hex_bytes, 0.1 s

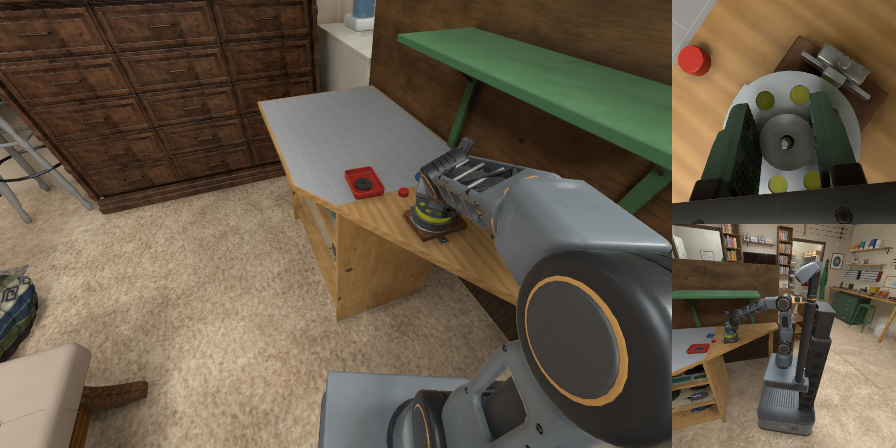R 245 412 480, 29 75 59, 90 -1 -43, 34. Base. Camera 504, 0 73 69, 100 0 0

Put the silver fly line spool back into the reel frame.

800800800800800800743800800800
